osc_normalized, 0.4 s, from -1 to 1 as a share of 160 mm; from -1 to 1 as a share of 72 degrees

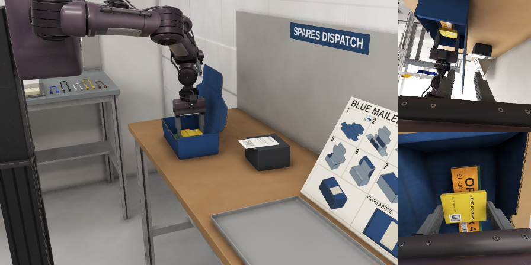R 487 32 909, 0 0 -100, -100 -2 0, 74. L 572 261 1076, -3 -88 -47, 100 2 -9, 34. Base. Camera 123 -1433 1447, 25 91 -34, 96 -27 -3

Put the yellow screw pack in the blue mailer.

[0.000, 0.000, 0.000, 0.000, 0.000, 0.000, -0.60, 0.000, 0.000, 0.000, 0.000, 0.000, 0.000, 0.38, 0.000, 0.000, 0.000]
